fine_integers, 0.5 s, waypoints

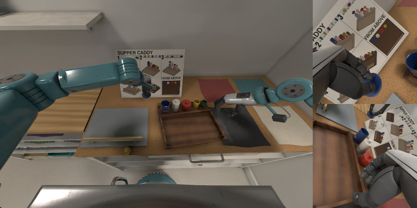R 416 -317 943, 0 0 -100, 57 82 0, 32, tips 15 24 124, 21 70 125, 4 70 125. L 531 52 959, 0 0 -100, -97 22 0, 6, tips 16 -35 124, 22 -55 125, 4 -56 126. Base. Head 0 52. Camera 143 0 1356, 62 0 -79, 0 -100 0
41619,-31663,94286,-9399,-29938,59,3164,1483,2354,12420,2102,7036,12521,396,6998,12508,53126,5198,95872,19555,-24561,-13,599,1551,-3457,12409,2157,-5478,12500,404,-5634,12557,0,0,0,17,9070

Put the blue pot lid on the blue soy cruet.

40723,-29706,94324,-9397,-29941,31,3198,1463,2349,12416,2099,7044,12518,396,6954,12554,51195,-3887,96052,19133,-24893,-47,0,1565,-4855,11925,2065,-4722,12198,404,-4902,12276,-19,-1,0,-2,9075
